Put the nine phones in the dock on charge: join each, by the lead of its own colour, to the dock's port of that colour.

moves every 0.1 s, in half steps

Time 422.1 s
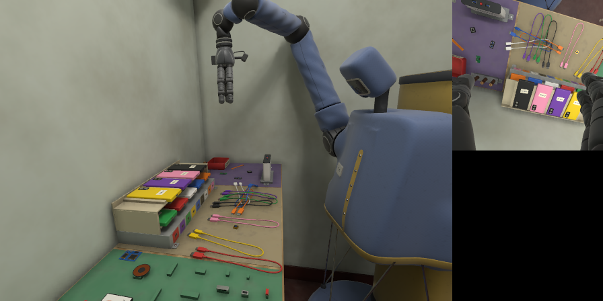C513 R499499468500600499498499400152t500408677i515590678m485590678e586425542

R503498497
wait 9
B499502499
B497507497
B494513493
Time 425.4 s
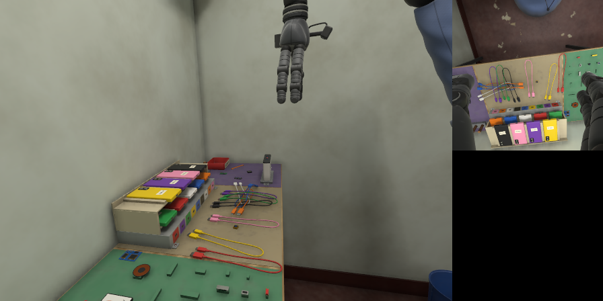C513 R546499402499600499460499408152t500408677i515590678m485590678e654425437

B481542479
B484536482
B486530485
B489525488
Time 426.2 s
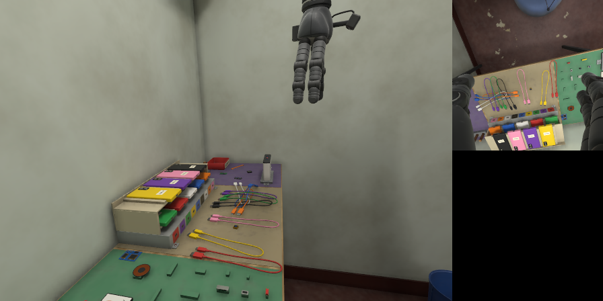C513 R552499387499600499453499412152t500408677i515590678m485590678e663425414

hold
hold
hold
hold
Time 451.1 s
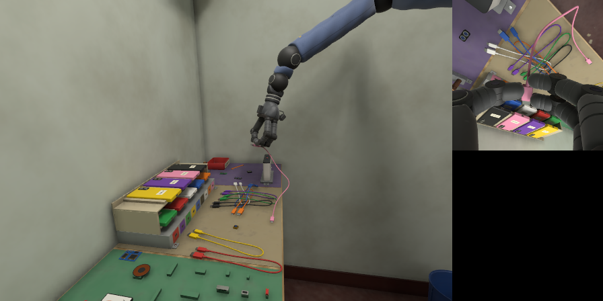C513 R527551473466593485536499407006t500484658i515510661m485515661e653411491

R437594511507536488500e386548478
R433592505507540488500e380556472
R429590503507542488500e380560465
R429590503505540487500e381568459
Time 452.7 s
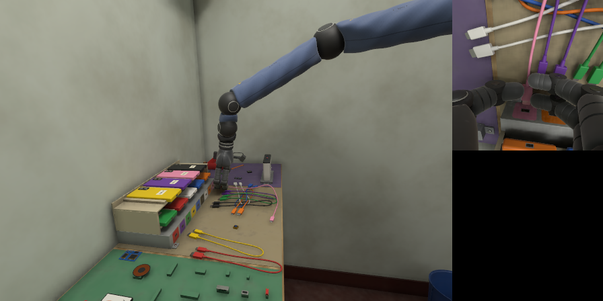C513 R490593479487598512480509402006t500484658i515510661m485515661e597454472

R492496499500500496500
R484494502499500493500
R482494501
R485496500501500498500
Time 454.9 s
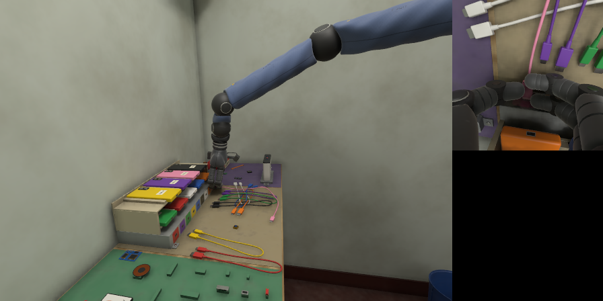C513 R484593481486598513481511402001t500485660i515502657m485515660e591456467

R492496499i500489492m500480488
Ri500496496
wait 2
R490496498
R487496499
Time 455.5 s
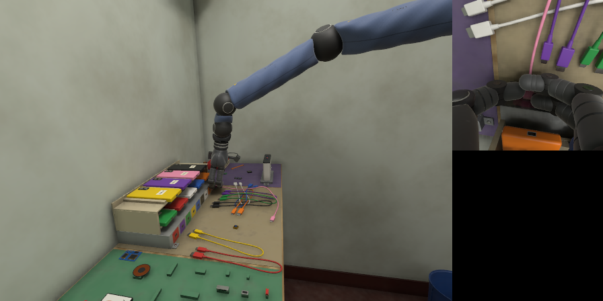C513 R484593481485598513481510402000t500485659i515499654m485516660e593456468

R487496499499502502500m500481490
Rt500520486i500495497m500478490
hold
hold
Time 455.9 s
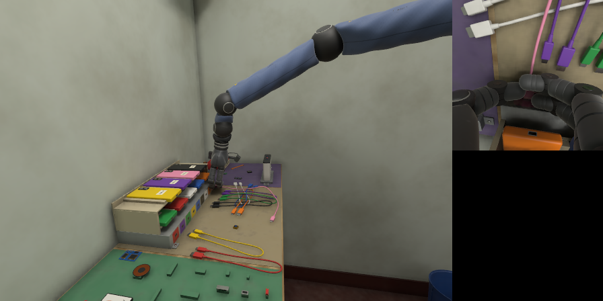C513 R484593481484598513481510402000t500486659i515499655m485516661e593456469

R493496495
R498496495t500515490i500496498m500483492
R500496496t500505497i500499499m500494498
Rt500499500i500501500m500501500
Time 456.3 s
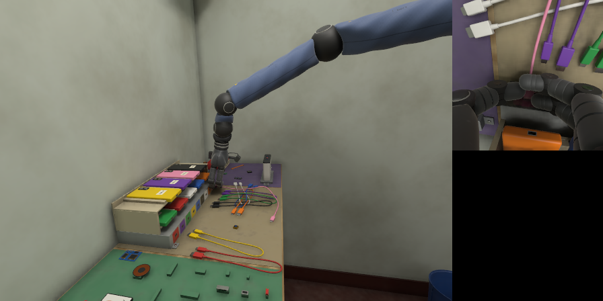C513 R484593481484598513481510402000t500486660i515499655m485516661e594456469

Rt500498500i500502500m500503500
Rt500497499i500504500m500505500
Rt500495500i500505500m500506501
R498496495t500494499i500516502m500510500
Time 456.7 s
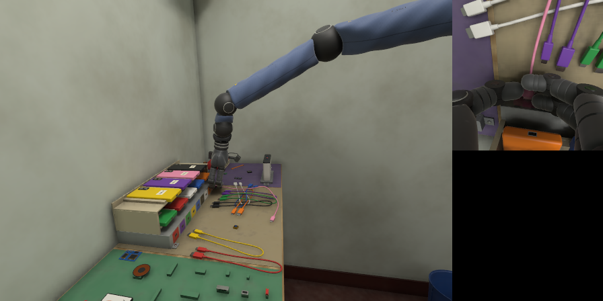C513 R484593481484598513481510402005t500482659i515502655m485517660e594456469

Ri500515504m500510500
Rt500498500i500513504m500509500
Rm500507500
Rt500501500
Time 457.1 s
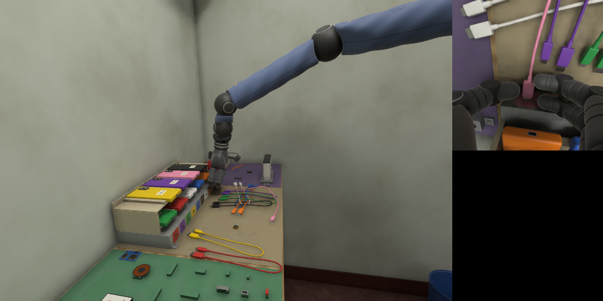C513 R484593481484598513481510402021t500478659i515518659m485525659e594456469

Ri500502501
Rm500502501
Rm500501501
hold
R500496496498498499500t500497500i500503500m500503501
R506504496494494500500
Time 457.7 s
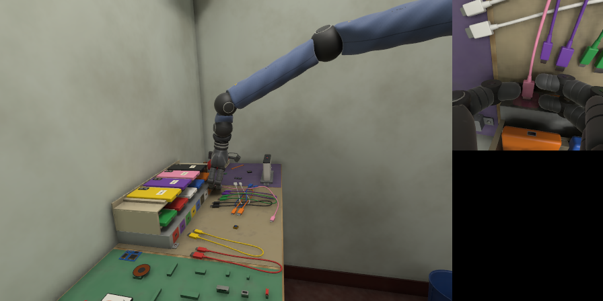C513 R484593481484598512482509402022t500479659i515520660m485527660e594456469

R513510495488490502500
R512506496m500500501
Rm500496500
Rm500493500
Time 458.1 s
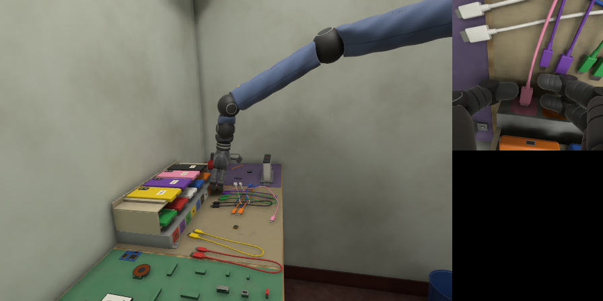C513 R485595480483598506486504401027t500476659i515522660m485528661e597457471

Rt500504500i500496500m500496499
Ri500495500m500495500
Ri500495500m500495500
Rt500503500i500495500m500495500
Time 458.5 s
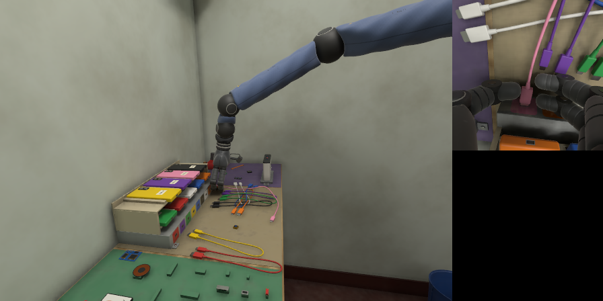C513 R485595480483598506486504401018t500480659i515518660m485522660e597457471

Ri500495500m500495500
Rt500503500i500495500m500495500
Rt500503500i500495500m500495500
Rt500499500i500495500m500495500
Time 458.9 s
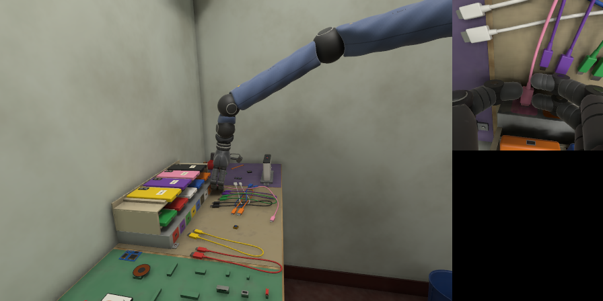C513 R485595480483598506486504401010t500482659i515513660m485516661e597457472

Ri500494500m500500499
Ri500494499
Ri500494499
Rt500502499i500498499
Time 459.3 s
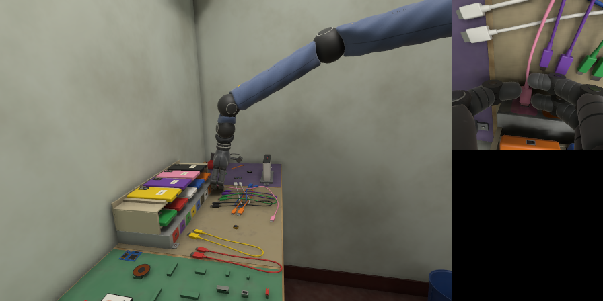C513 R485595480483598506486504401010t500480659i515509661m485516660e597457472

Rt500509496i500494496m500494498
Rt500516491i500488492m500488495
Rt500520487i500484489m500485492
Rt500519488i500483489m500485492
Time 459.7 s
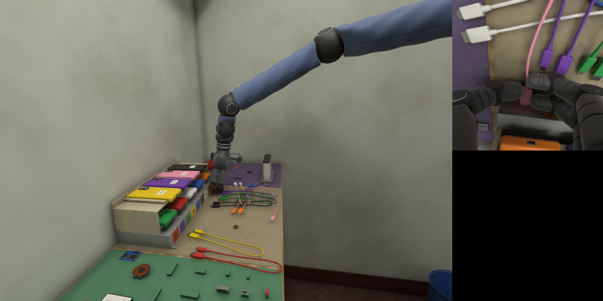C513 R485595480483598506486504401006t500483658i515508660m485514659e597457472

Ri500484490
R496498498t500519488
R492498499t500520488
R487496499i500484490
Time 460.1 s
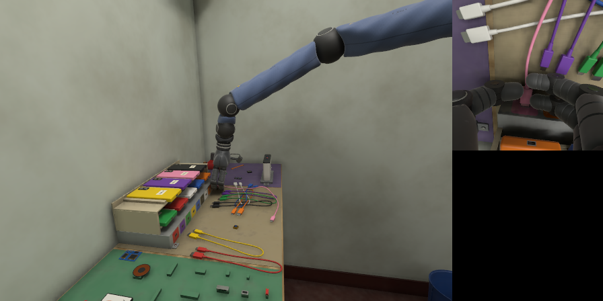C513 R485595480483598506486504401005t500483658i515507660m485514659e596457471

R483494499
R480494500
R478494500
R478494500
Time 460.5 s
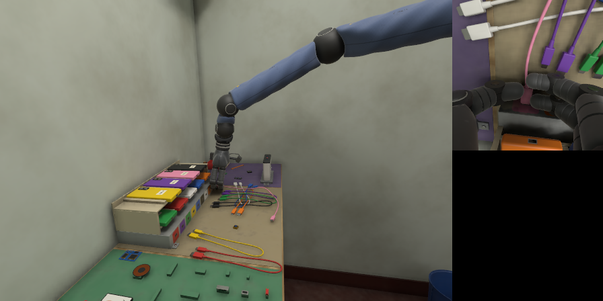C513 R484595481483598506486504401005t500483659i515507660m485514659e595458470

Rt500518489i500485492m500485493
Rt500516491i500487493m500487494
Rt500514492i500489494m500489495
Rt500512494i500490496m500491496
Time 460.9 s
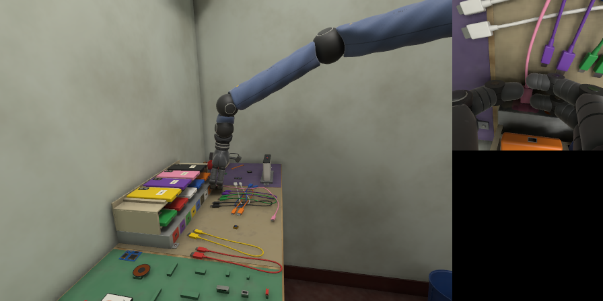C513 R484594481483598506486504401005t500483659i515507660m485514660e595458470

R490496498t500509495i500492497m500493497
R497498497t500508496i500493497m500494497e495502496
R500498496t500505497i500498498m500497498e495502496
Rt500499499i500507500m500503500e492504494
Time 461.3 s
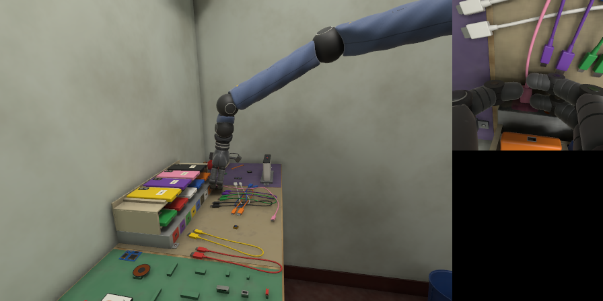C513 R484594481483598506486504401007t500482659i515508660m485514659e595457470

Rt500495500i500513500m500507500
Rt500495501i500513501m500508501
Rt500495501
Rt500497500i500504500
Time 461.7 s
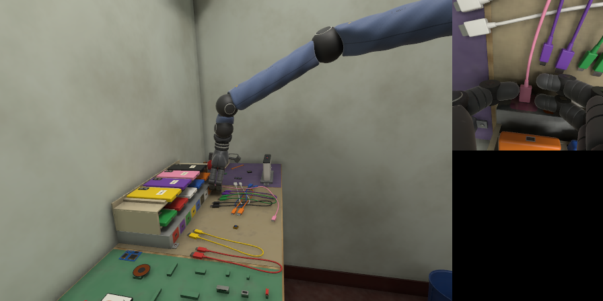C513 R484595480483598506486504401022t500477659i515521661m485522660e595457470

Rt500500499
hold
Rt500501500m500499500
hold
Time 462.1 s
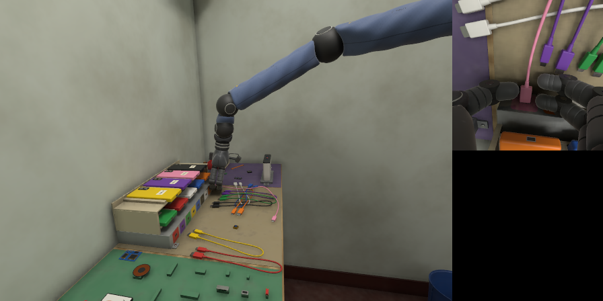C513 R484594480483598506486504401022t500477658i515522660m485522660e595457470

hold
R515480495t500502500i500499500
R531462489t500505497i500496498m500496498
R540448476498502499500t500502499i500498499m500498499
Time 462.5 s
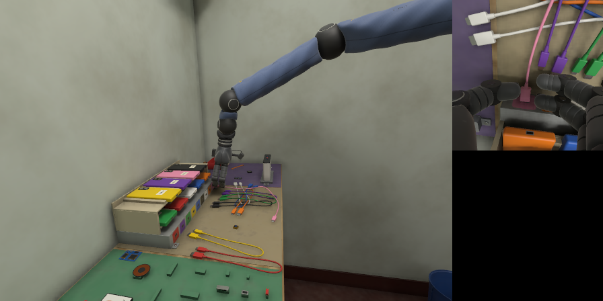C513 R488590479483598506486504401017t500480657i515520659m485520659e599453473

R541448452498504499500t500505497i500495498m500495498
R519460423498508499500t500500501i500499500m500500501e502480501
R488480400499510497500t500503499i500497499m500497499e467498475
R469490387499510497500t500497502i500502501m500502501e446504458
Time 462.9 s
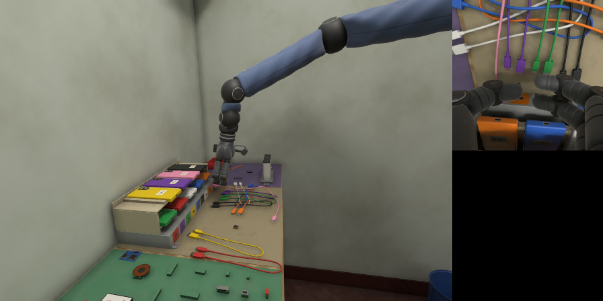C513 R489583461484598506479503402013t500482657i515517658m485517659e600448474

R469496387499512497500i500502502m500502501
R468490394498512499500
R469490392496512498500i500501501
R472492391498512499500e444510447
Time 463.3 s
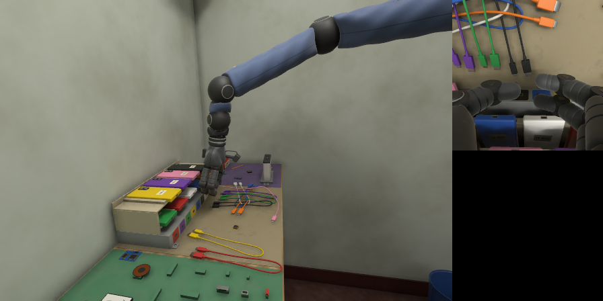C513 R482582438485599506470501405018t500479658i515519660m485519660e589450465

R469492387498512499500
R468492389499512497500
R468492394499512497500
R469496392498510499500e446516437
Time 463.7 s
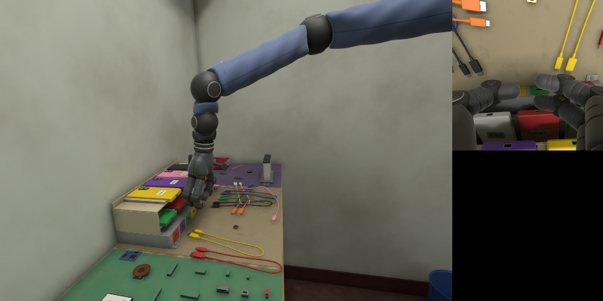C513 R474581414487599506462501408018t500479658i515519660m485519660e577452452

R469498396497510501500e451514436
R475504414500510500500
R485516442500506500500
R491510468
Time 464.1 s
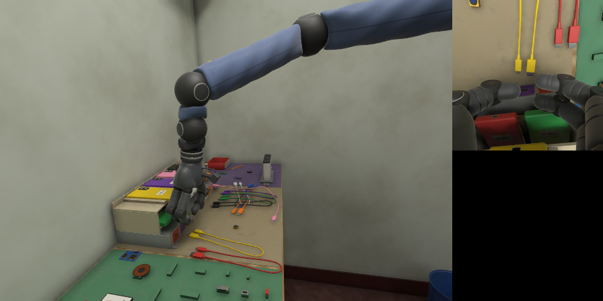C513 R469583397487599506456500410018t500479658i515519660m485519660e568455440

R499500491
hold
hold
hold
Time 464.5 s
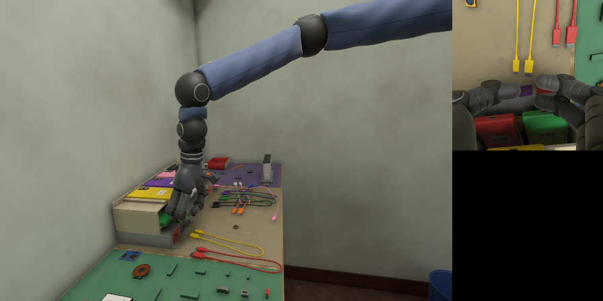C513 R469583397487599506456500410018t500479658i515519660m485519660e568455440

hold
R509520493507502494500
R519544486514502488500
R518552482514502488500
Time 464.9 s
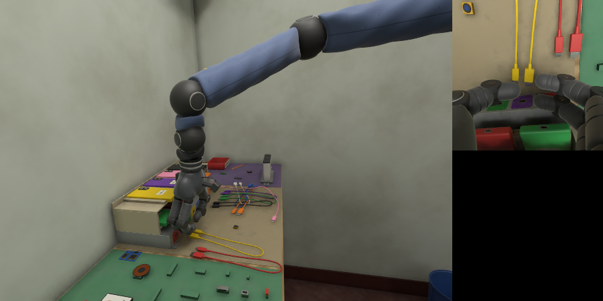C513 R471589395493599512456507411018t500479658i515519660m485519660e564458435

R516548487513502490500
R511536494
R506526496e489518480
R503514497
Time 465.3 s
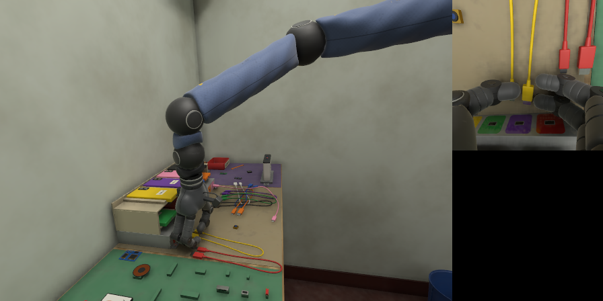C513 R473597395496599516455512411018t500479658i515519660m485519660e561463428

hold
hold
Rt500504500i500496500m500496500
Rt500505500i500495500m500495500
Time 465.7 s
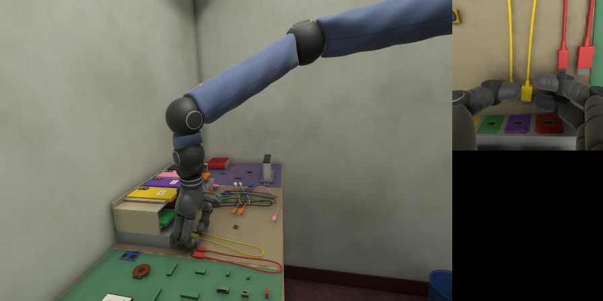C513 R473597394496599516455512411014t500481658i515517660m485518660e561463428

hold
Rt500503501i500495500m500495500
Rt500498501i500495500m500500501
Ri500495500
